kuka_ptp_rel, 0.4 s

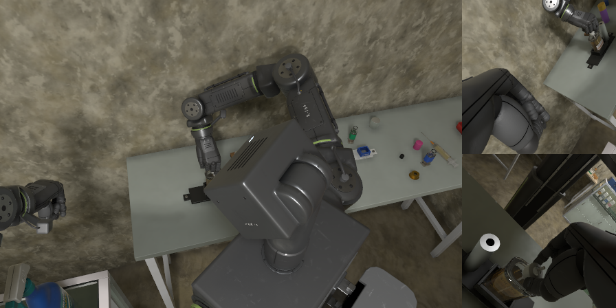R joints 105 44 -129 90 137 -80 -124, 434 -228 1011, 0 0 -100, -88 48 0, 8, tips 13 24 104, 13 53 105, 6 38 53, -9 36 47, -18 35 43. L joints 131 62 -110 112 119 -62 -10, 458 186 1255, 0 0 -100, -54 84 0, 0, tips 17 -37 67, 14 -40 105, 5 -37 63, -8 -34 56, -18 -33 50. Torso joints 816. Base. Camera -45 239 1902, 42 -47 -78, -75 -66 0

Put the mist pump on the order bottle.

R: PTP_REL {A1 -0.12, A2 -0.38, A3 0.24, A4 0.18, A5 -0.04, A6 0.00, A7 0.12}
R: GRIP(0.0)
L: PTP_REL {A1 0.04, A2 0.09, A3 0.00, A4 0.07, A5 0.00, A6 -0.03, A7 -0.01}
